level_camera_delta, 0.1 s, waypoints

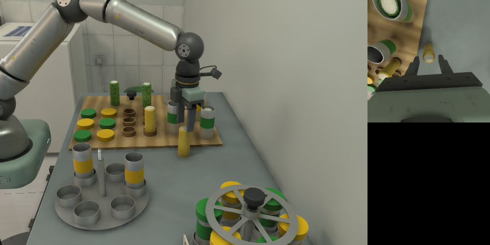R 26 453 855, 0 100 0, 47 0 -88, 50. Base. Camera 1414, 2 47 88, 100 -5 0

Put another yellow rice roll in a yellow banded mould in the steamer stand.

R500509500501500498500
